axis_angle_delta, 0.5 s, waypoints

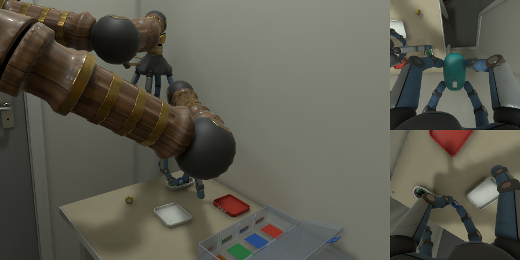R 676 19 885, 7 1 -100, -100 1 -7, 19, tips 0 -20 178, 116 0 177, 0 19 178, -124 0 174. L 707 268 1077, 0 0 -100, -73 68 0, 73, tips 0 46 178, 47 -2 178, 0 -46 179, -46 -1 179. Camera 130 -756 1366, 58 75 -31, 81 -59 7

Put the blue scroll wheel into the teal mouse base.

right position: 8.5 8.4 -0.2; rotation: 0.07 -0.96 0.28 6.2; gripper: 0.4; thumb: 0.0 0.9 -0.5; index: 0.0 0.0 0.0; middle: 0.0 -1.4 -0.8; ring: -0.5 0.0 -0.3
left position: 0.0 0.1 0.0; rotation: -0.98 -0.03 -0.22 0.1; gripper: 5.8; thumb: -0.1 -1.1 -0.4; index: -1.5 0.4 -0.5; middle: -0.6 1.7 -0.6; ring: 1.6 -0.6 -0.5
